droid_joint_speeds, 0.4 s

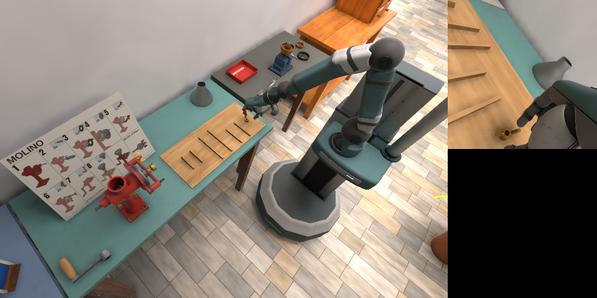R joints 70 9 134 0 -2, 228 -411 48, -2 0 -100, 37 -93 -1, 18, tips 15 23 125, 15 70 125, 6 43 74. Torso joints 472. Base. Camera 943 3 944, -44 -34 -83, -70 71 9

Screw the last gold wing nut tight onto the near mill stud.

[0.00, 0.21, -0.01, -0.25, 0.01, 0.83, -0.001, 0.008, 0.001, 0.000, -0.006, 0.000, 0.000, 0.000, 0.000, 0.000, 0.000, 0.000, 0.000]
